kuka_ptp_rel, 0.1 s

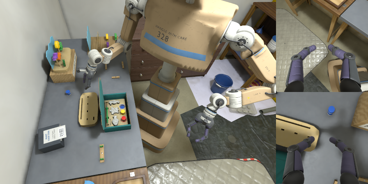R joints -1 13 3 107 23 -85 103, 384 -436 99, 35 -26 -90, -59 -81 1, 42, tips 0 -29 146, 0 29 147. L joints 10 64 -55 126 -6 -55 166, 363 312 130, 64 -6 -76, -9 -100 0, 33, tips 0 25 146, 0 -25 147. Torso joints 630. Base. Camera 805 163 926, -54 -26 -80, -51 86 7

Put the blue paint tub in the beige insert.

R: PTP_REL {A1 0.06, A2 0.02, A3 -0.05, A4 -0.08, A5 0.00, A6 0.00, A7 0.03}
L: PTP_REL {A1 0.05, A2 -0.03, A3 0.02, A4 -0.07, A5 -0.13, A6 0.04, A7 0.09}
L: GRIP(32.7)
SET_base({forward -2.5, left -14.1, turn_left 2.70})
